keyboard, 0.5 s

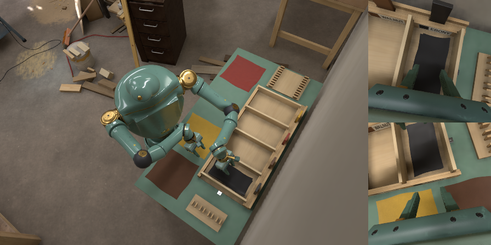R -41 1473 555, 39 88 -28, -57 0 -82, 50. L 124 1472 443, 33 91 -24, -58 0 -82, 50. Base. Camera 2396, -8 89 45, 100 9 0

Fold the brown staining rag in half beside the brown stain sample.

B -9 -20 0.0
